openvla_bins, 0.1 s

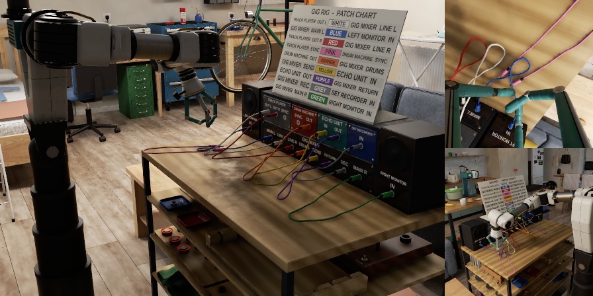R -46 -57 1818, 34 90 27, -30 -16 94, 19, tips 0 -14 168, -16 -9 145, -13 7 167. Base. Camera 569, -2 -95 -31

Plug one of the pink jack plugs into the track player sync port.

128 128 128 128 128 128 36 128 128 128 126 127 126 128 128 128 128 128 128
